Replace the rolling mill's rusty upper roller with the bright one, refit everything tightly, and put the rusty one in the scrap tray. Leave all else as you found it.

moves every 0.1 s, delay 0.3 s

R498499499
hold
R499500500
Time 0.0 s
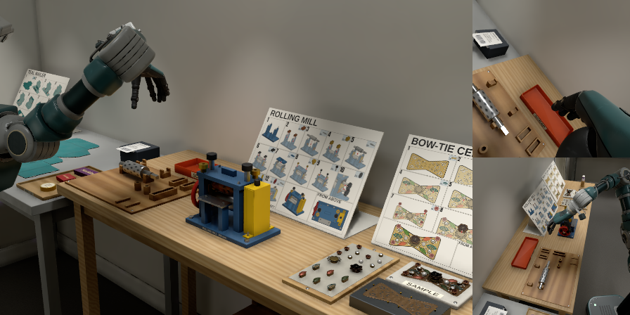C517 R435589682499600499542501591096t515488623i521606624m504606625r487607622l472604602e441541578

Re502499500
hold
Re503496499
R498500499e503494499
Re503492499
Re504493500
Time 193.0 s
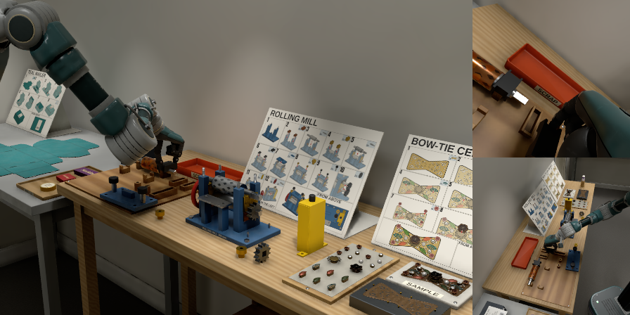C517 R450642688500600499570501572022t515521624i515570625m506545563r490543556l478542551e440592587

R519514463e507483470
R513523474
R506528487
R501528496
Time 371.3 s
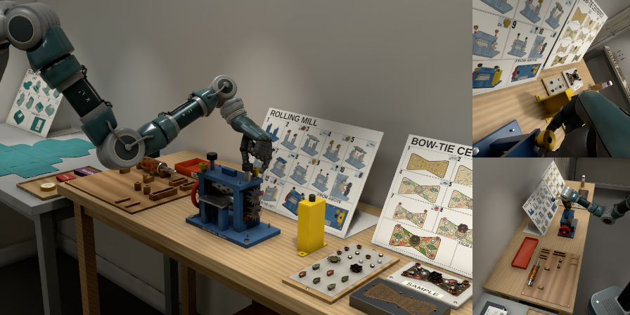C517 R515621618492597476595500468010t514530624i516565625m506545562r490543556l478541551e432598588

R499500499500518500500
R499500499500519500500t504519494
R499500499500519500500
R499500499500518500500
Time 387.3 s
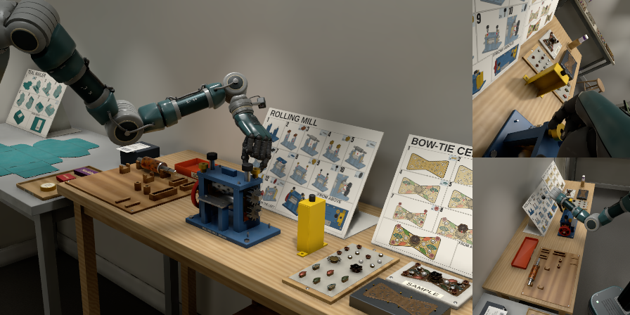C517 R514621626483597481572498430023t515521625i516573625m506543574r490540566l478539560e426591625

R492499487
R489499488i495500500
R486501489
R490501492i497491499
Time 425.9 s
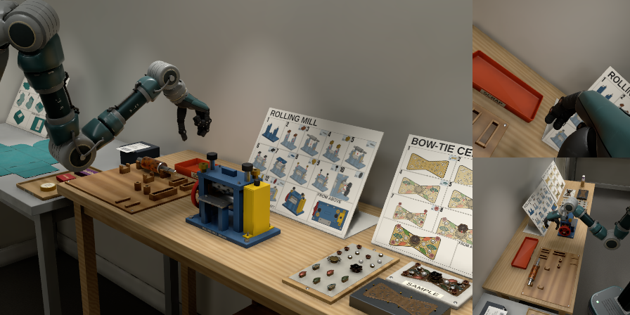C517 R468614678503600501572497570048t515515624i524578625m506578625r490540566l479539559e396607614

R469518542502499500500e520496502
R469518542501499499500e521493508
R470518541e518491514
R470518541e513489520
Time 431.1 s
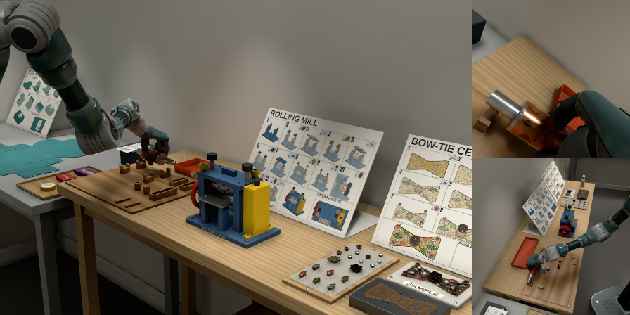C517 R433648729506600504570493571025t515525624i524565625m506565625r489543556l478542551e410599625

R528483458500503501500e523503467
R528487457500503501500e520502466
R527488457500503500500e518500466
R527487458499503500500e518498466
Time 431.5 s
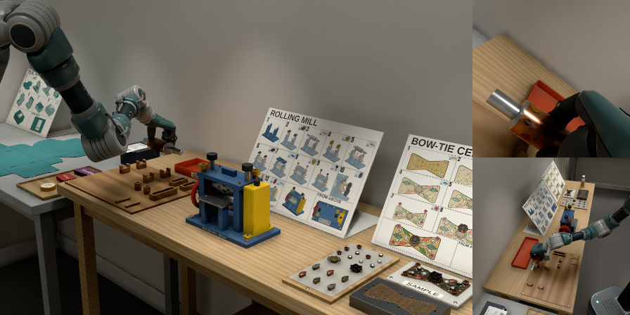C517 R442637716505600503572494569025t516526624i524566625m506565625r489543556l478542551e416601616

R528487458499504501500e518496467
R528487457499504501500e517495466
R527488457499503500500e516494465
R526488459500503500500e514492467
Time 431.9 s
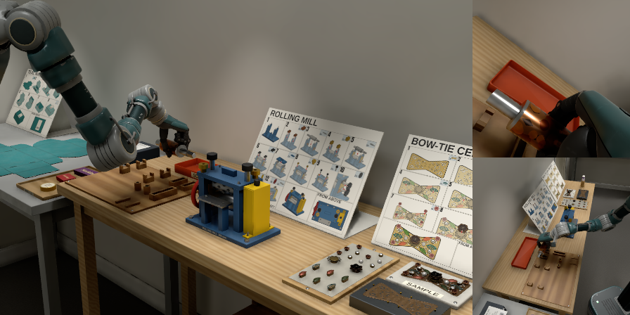C517 R455634698505600502575495566025t516526624i524566625m506565625r489543556l478542551e424602600

R524488462500503501500e512491470
R519489469e510492476
R514491477499501500500e507494483
R507494487e505496491
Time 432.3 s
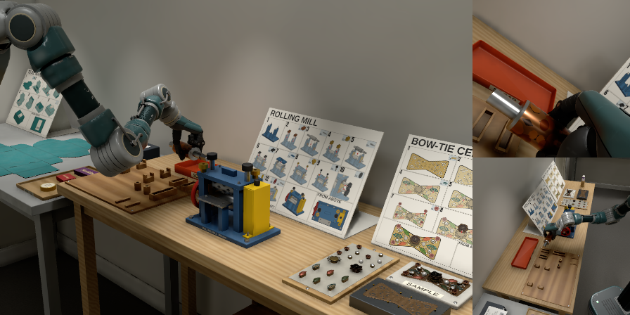C517 R467631680504600501579496562025t516526624i524566625m506565625r489543556l478542551e430599585

R501495496500501500500e503497497
hold
hold
R499495498 B501500501
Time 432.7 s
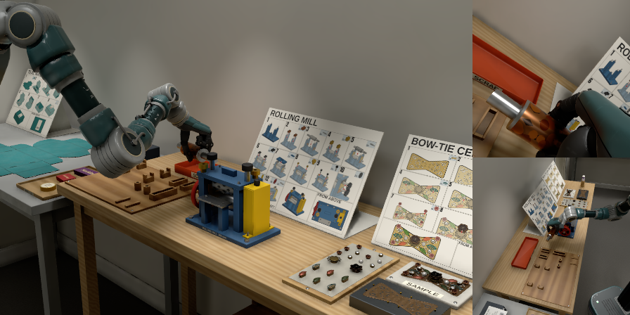C517 R472629672504600500579497561025t516526624i524566625m506565625r489543556l478542551e433597576

B508497506
R499495499 B520492516
B533487528
Rt500521494 B541484535
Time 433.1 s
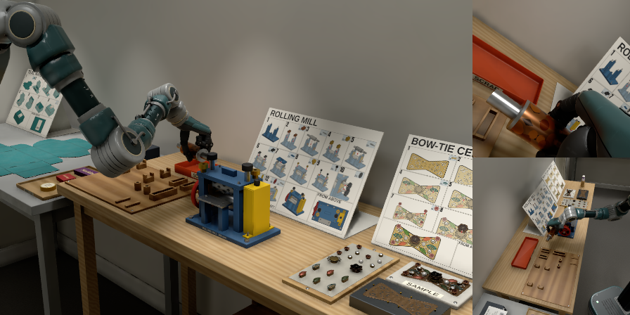C517 R472629672504600501580497560025t516526624i524566625m506565625r489543556l478542551e433597577

B543484537
B539486532
B528489524
B513495511
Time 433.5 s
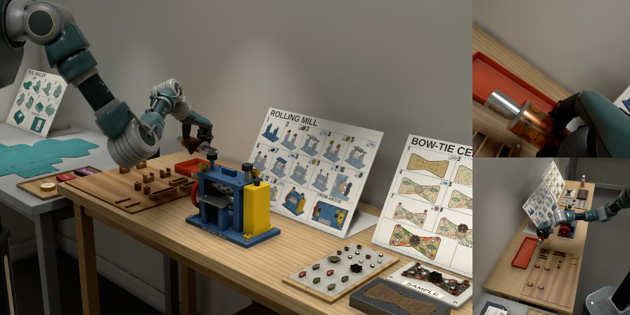C517 R471630696503600501574497567025t516526624i524566625m506565625r489543556l478542551e439597594

hold
hold
hold
hold
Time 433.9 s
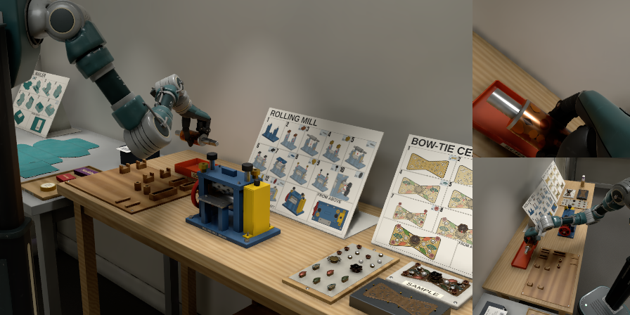C517 R469630715504600500570497571025t516526624i524566625m506565625r489543556l478542551e444597613

hold
hold
hold
hold
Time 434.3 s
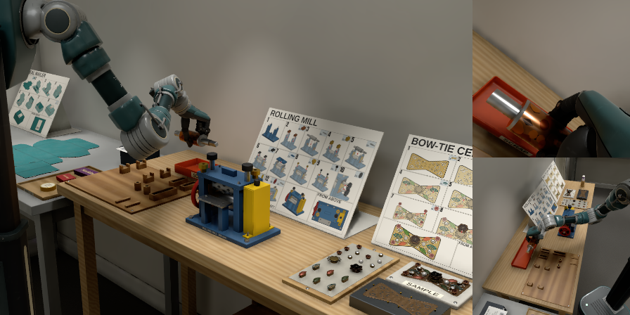C517 R469629712504600501571497571025t516526624i524566625m506565625r489543556l478542551e443597612

hold
R503501504
R508509510
R513516516
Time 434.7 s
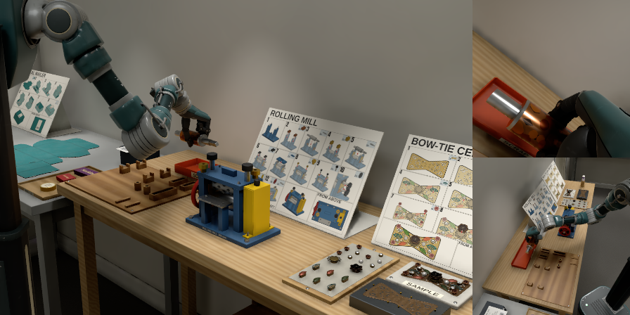C517 R469629713504600501570497571025t516526624i524566625m506565625r489543556l478542551e443597612

R515520519
R516523520t499520494
R515524518501499500500
R510523513
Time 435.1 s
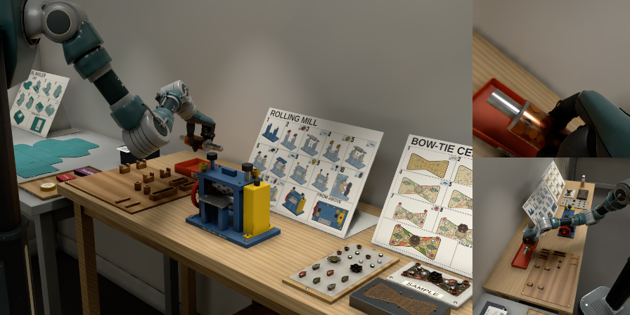C517 R473636718503600501570497571025t516526624i524566625m506565625r489543556l478542551e443597616

R506521508
R502518503
R500516501
R499514500
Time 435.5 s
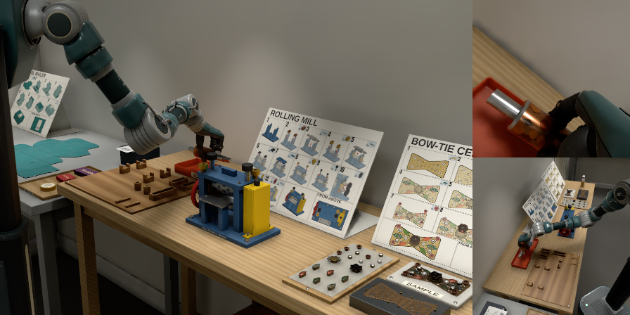C517 R480648725503600501570497572025t515526624i524566625m506565625r489543556l478542551e442597624

R498512499
R498506499
hold
R499494499
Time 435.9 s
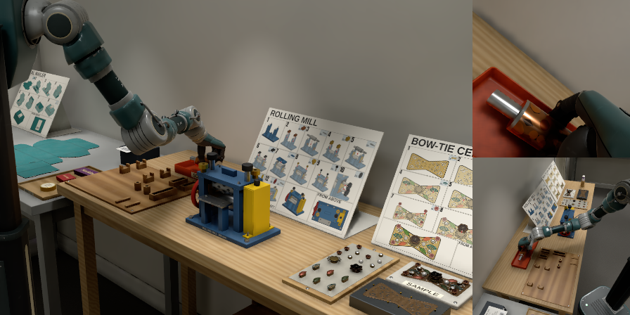C517 R480657726504600501570497572025t515526624i524566625m506565625r489543556l478542551e440598627

hold
hold
hold
R499494499
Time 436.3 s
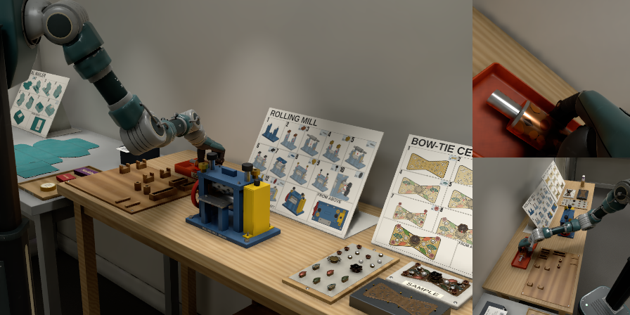C517 R480659726504600501570497572025t515526624i524566625m506565625r489543556l478542551e439599627

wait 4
R499497499
R499499499
R499501499
R498500499
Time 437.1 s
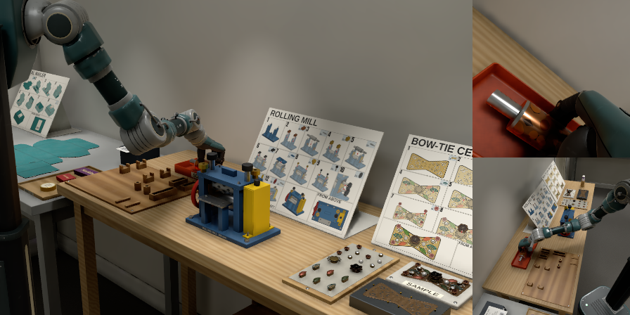C517 R480659726504600501570497572025t515526624i524566625m506565625r489543556l478542551e439599627

R498495498
hold
hold
hold
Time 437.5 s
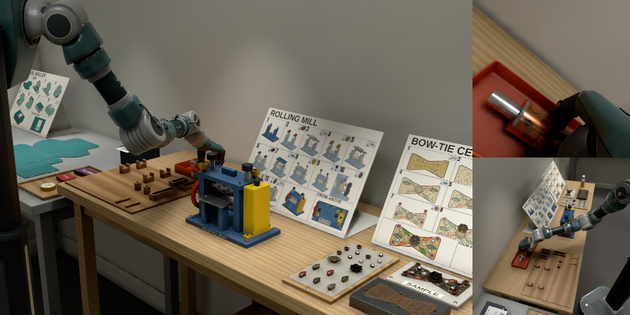C517 R480660726504600501570497572025t515526624i524566625m506566625r489544556l478542551e439599628

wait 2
R499499499t500515496i499493498m500493497
Rt500505499i500498500m500498499
Rt500499500i500501500m500501500
Ri500501500m500501500
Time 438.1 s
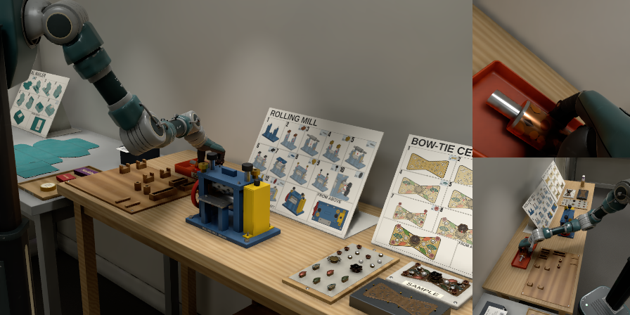C517 R480660726503600501570497572025t515526624i524566625m506566625r489544556l478542551e439599628

Rt500499500i500500499m500500499
R498499498t501500500i500500499m500500499
Rt500496500i500503500m500505499r500499502l500499501
Rt500492500i499508500m500509499r500500503l500500503
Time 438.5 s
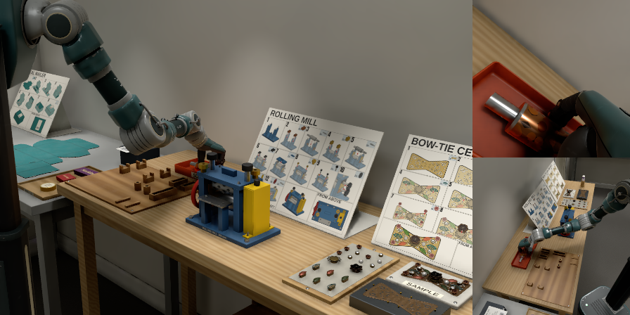C517 R480660726503600502570497572033t514522624i524570626m506570626r489543556l478542551e439599628

Rt500492500i499509500m500509499r500499504l501498505
Rt500497500i499505500m500505500r500500504l501499503
Ri500501500r501497504l501498504
Ri500499500r500498504
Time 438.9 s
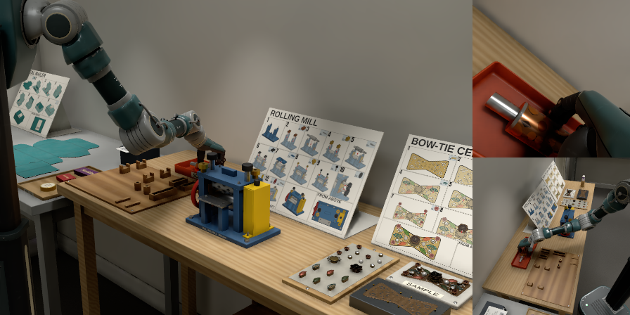C517 R480660726503600502570497571045t514516624i524576625m506576625r490543559l478541553e439599628

R500498499t501501500m500504501r500498503
R500490499i500499500r500500502l500500502
R500479499r500500502
R499468499
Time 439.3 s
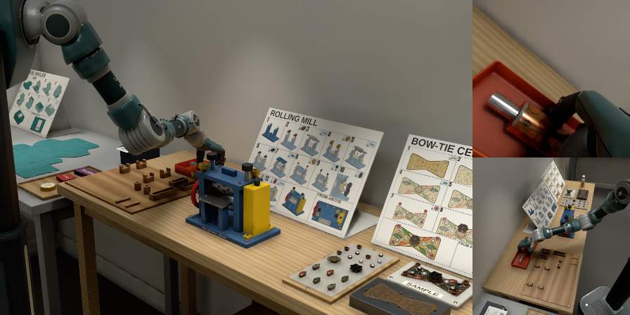C517 R480660726503600502570496571048t515515624i524579625m506577625r490540564l479539558e439599628

R498462498m500499500
R499458498m500498500
R499459499
R499466499
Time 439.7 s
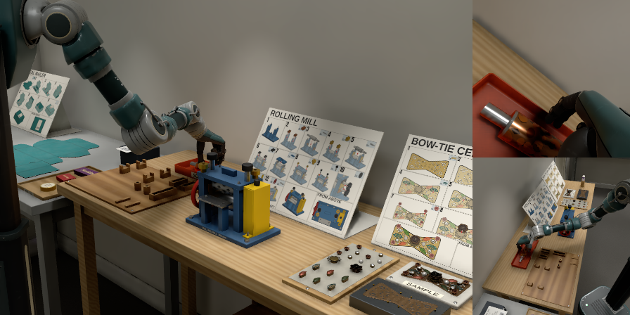C517 R480650726503600502570496571049t515515624i524578625m506581626r490540566l478539560e441598626

R499474499
R498485499
hold
hold
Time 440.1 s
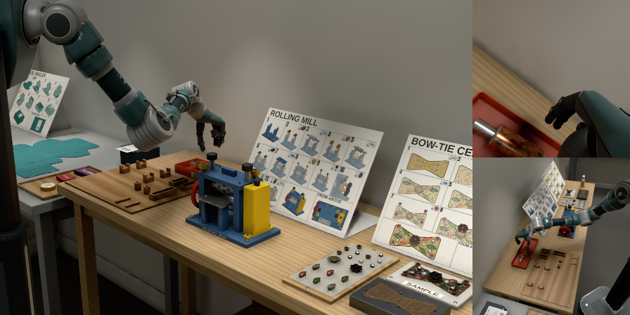C517 R480635726504600502570496571048t515515624i524578625m506579626r490540566l478539560e445596626

hold
hold
hold
R500500499
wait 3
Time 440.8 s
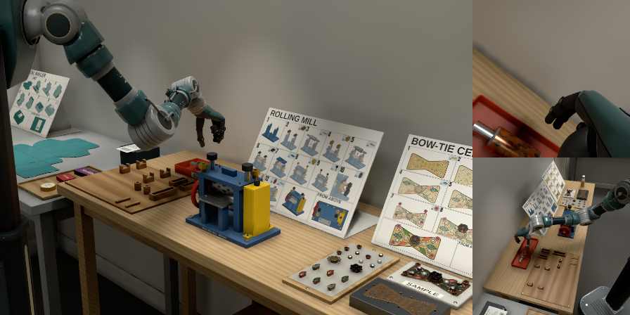C517 R480632726503600501570497572048t515515624i524578625m506579626r490540566l478539560e446595626

hold
hold
hold
hold
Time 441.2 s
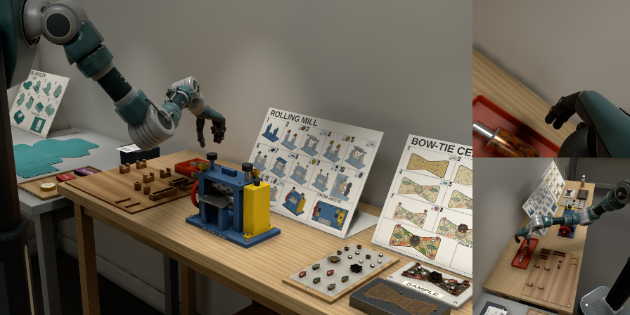C517 R480633726503600501570497572048t515515624i524578625m506579626r490540566l478539560e446595626

hold
hold
hold
hold
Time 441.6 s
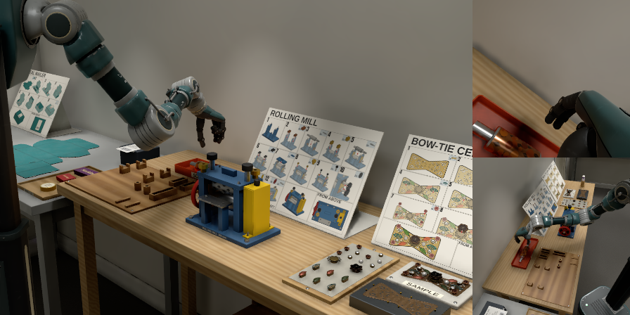C517 R480633726503600501570497572048t515515624i524578625m506579626r490540566l478539560e446595626

done
